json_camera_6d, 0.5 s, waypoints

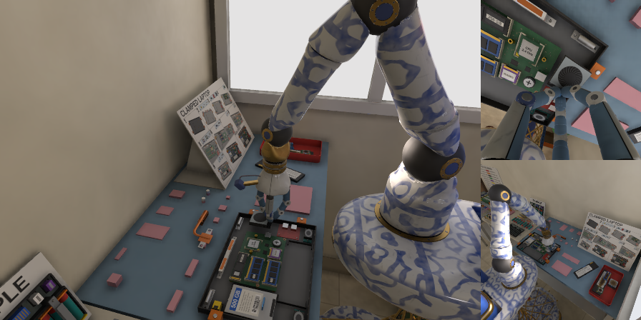R 84 151 839, 0 87 49, 27 -47 84, 3, tips 0 -9 146, 9 4 146, -9 4 146. Base. Camera 1401, 0 -87 -50
{"arm": {"position": [0.084, 0.151, 0.839], "rotation": [-0.962, -0.137, 0.237, 0.273, -0.467, 0.841], "gripper": 0.003, "thumb": [0.000, -0.009, 0.146], "index": [0.009, 0.004, 0.146], "middle": [-0.009, 0.004, 0.146]}, "base": [0.000, 0.000, 0.000]}

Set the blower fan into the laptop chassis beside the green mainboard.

{"arm": {"position": [0.083, 0.164, 0.848], "rotation": [-0.972, -0.138, 0.188, 0.231, -0.459, 0.858], "gripper": 0.000, "thumb": [0.000, -0.004, 0.144], "index": [0.004, 0.001, 0.143], "middle": [-0.004, 0.000, 0.143]}, "base": [0.000, 0.000, 0.000]}
